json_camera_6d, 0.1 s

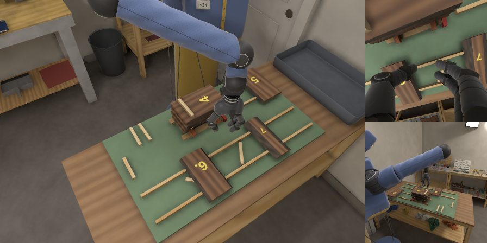R 171 22 1087, -2 59 80, 98 -13 12, 42, tips 0 -33 176, 15 31 178, -15 32 178. Base. Camera 1032, 1 -60 -80
{"arm": {"position": [0.171, 0.022, 1.087], "rotation": [-0.177, -0.794, 0.582, 0.984, -0.133, 0.119], "gripper": 0.042, "thumb": [0.000, -0.033, 0.176], "index": [0.015, 0.031, 0.178], "middle": [-0.015, 0.032, 0.178]}, "base": [0.000, 0.000, 0.000]}

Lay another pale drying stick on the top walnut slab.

{"arm": {"position": [0.218, 0.065, 1.098], "rotation": [-0.064, -0.796, 0.602, 0.998, -0.046, 0.046], "gripper": 0.042, "thumb": [0.000, -0.033, 0.176], "index": [0.015, 0.032, 0.178], "middle": [-0.015, 0.032, 0.178]}, "base": [0.000, 0.000, 0.001]}
